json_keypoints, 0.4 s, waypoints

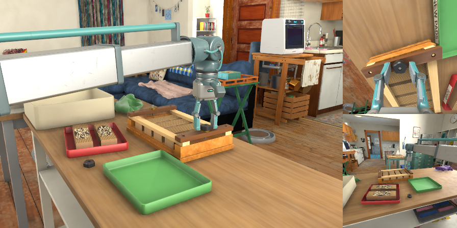R 905 170 899, 0 0 -100, -96 27 0, 44. Camera 332 -503 1179, 53 80 -27, 83 -55 0
{"arm": {"points": [905.1, 170.7, 1019.4, 935.3, 161.7, 899.4, 874.1, 178.8, 899.5]}}

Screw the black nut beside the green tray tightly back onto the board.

{"arm": {"points": [899.2, 172.8, 1039.5, 929.8, 165.3, 919.4, 867.8, 179.5, 919.6]}}
